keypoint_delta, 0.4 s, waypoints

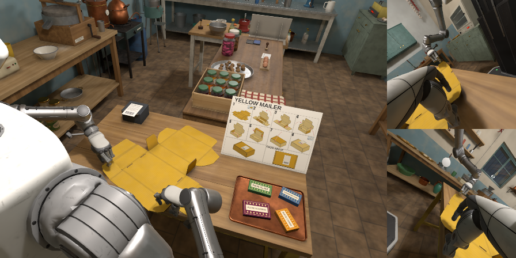R -68 842 546, -25 95 16, -80 -30 51, 21, tips 15 25 122, 17 76 124, 7 47 80, -11 43 71. L -362 852 772, 19 97 -17, -71 25 65, 21, tips 15 -25 122, 17 -77 124, 7 -47 80, -11 -43 71. Base. Camera 885, 3 63 78, 100 -5 0

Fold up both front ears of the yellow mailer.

R490502507494499506501500501t500501500i500500500m500500500r500500500 L510503492504498495498500501t500500500i500500500m500500500r500500500 B500500500
